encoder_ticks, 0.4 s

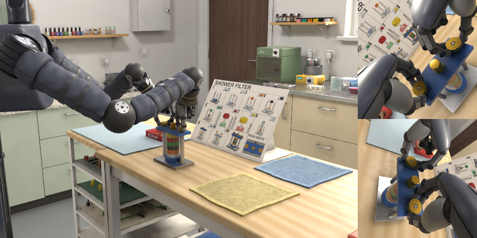R joints 56 19 -46 75 77 -84 -50, 578 -50 1001, 0 -1 -100, 2 100 -1, 21, tips 16 30 124, 24 67 125, 6 65 124, -10 41 63, -21 39 56. L joints 44 18 -53 110 16 -102 60, 528 51 1001, 0 0 -100, -100 -8 0, 21, tips 13 -29 124, 23 -66 124, 6 -64 124, -10 -41 62, -21 -40 56. Torso joints 784. Base. Camera 290 -1450 1370, 19 96 -23, 98 -20 -2
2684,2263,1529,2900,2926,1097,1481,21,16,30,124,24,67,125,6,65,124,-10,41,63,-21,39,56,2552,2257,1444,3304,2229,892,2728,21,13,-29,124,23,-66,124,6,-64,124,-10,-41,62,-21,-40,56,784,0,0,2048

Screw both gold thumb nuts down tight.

2590,2302,1520,3151,2535,1168,2188,6,17,49,117,22,56,122,6,59,122,-10,41,58,-21,39,54,2593,2388,1464,3253,2630,1199,2156,6,17,-49,117,22,-58,122,6,-57,121,-10,-42,57,-21,-40,53,784,0,0,2048
